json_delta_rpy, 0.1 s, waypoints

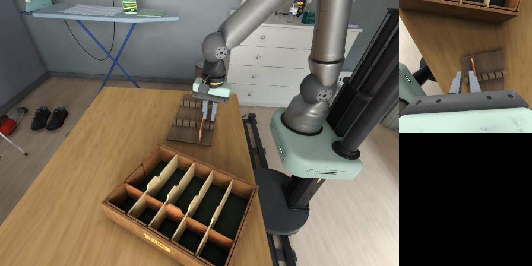R 427 112 128, 0 1 -100, 97 -24 0, 16. Camera 467 672 547, -1 -75 -67, -100 -2 5

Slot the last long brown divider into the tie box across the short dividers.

{"arm": {"position": {"x": 2.7, "y": -52.7, "z": 0.0}, "rotation": {"roll": -0.5, "pitch": 0.1, "yaw": -1.6}}}
